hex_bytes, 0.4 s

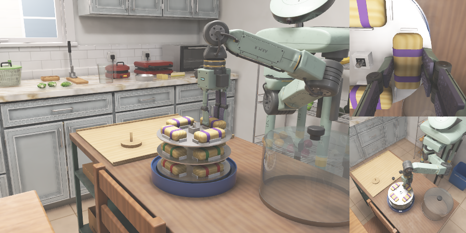R 115 244 903, 0 100 0, 84 0 54, 39. Base. Camera 417, 0 26 97, 100 0 0

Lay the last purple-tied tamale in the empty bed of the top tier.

8017FD82C8008008008C0800800800
